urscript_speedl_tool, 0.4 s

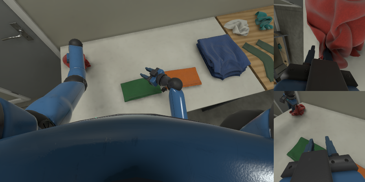R 51 662 381, -61 50 61, 63 -15 76, 41. L -470 780 491, -45 88 -14, 86 47 20, 31. Base. Head 0 69. Camera 1653, 0 93 36, 100 0 0

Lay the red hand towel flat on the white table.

speedl(in_tool([0.000, 0.000, 0.000, 0.00, 0.00, 0.00]), a=5) # right
rq_move(145) # right
speedl(in_tool([-0.001, 0.008, -0.001, 0.00, 0.00, 0.00]), a=5) # left
rq_move(193) # left
set_base([0.000, 0.000, 0.000])
set_head([0.00, 0.00])
